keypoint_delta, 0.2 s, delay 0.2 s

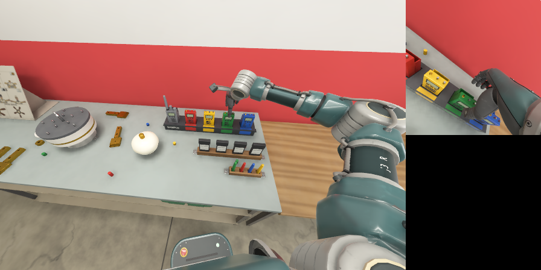R 128 438 533, 0 100 1, 5 -1 100, 66, tips 15 6 125, 21 87 126, 4 87 125, -13 87 122, -27 86 110. Base. Head -9 50. Camera 1384, 0 77 64, 100 0 0

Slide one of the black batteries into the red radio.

R500500500500500496500500505t500483499i495518498m502456457r502454457l507451474 B500500500
